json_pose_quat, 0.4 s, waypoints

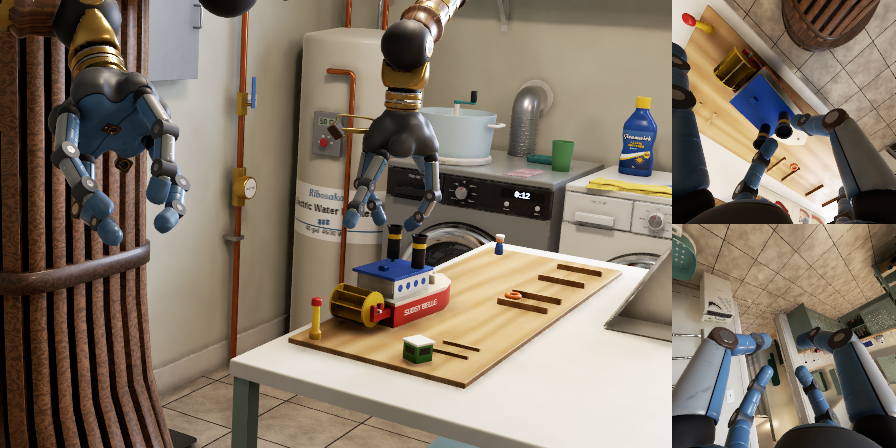R 566 -543 278, 63 -39 -67, 74 3 68, 56, tips 0 -38 179, 38 0 179, 0 38 179, -38 0 179. L 535 124 161, 0 0 -100, -100 2 0, 35, tips 0 27 179, 146 0 158, 0 -27 179, -146 0 157. Base. Camera 1259 -1305 498, -49 84 -22, 86 52 6
{"right": {"position": [0.566, -0.543, 0.278], "rotation": [0.390, 0.686, 0.603, 0.117], "gripper": 0.056, "thumb": [0.000, -0.038, 0.179], "index": [0.038, 0.000, 0.179], "middle": [0.000, 0.038, 0.179], "ring": [-0.038, 0.000, 0.179]}, "left": {"position": [0.535, 0.124, 0.161], "rotation": [0.001, -0.699, 0.715, 0.000], "gripper": 0.035, "thumb": [0.000, 0.027, 0.179], "index": [0.146, 0.000, 0.158], "middle": [0.000, -0.027, 0.179], "ring": [-0.146, 0.000, 0.157]}, "base": [0.000, 0.000, 0.000]}

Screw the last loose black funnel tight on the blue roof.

{"right": {"position": [0.566, -0.543, 0.279], "ring": [-0.037, 0.000, 0.179]}, "left": {"position": [0.535, 0.124, 0.159], "rotation": [0.001, -0.913, 0.409, 0.000], "gripper": 0.034, "index": [0.145, 0.000, 0.158], "ring": [-0.145, 0.000, 0.158]}}
